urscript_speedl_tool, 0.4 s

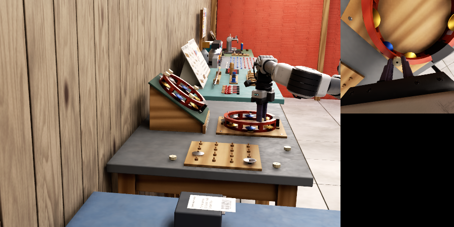R 379 421 1685, -1 100 1, 63 0 78, 23. Base. Camera 490, 0 23 97, 100 -1 0

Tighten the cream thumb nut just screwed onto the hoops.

speedl(in_tool([0.000, -0.001, 0.000, 0.00, 0.00, 2.10]), a=5)
rq_move(254)
set_base([0.000, 0.000, 0.000])
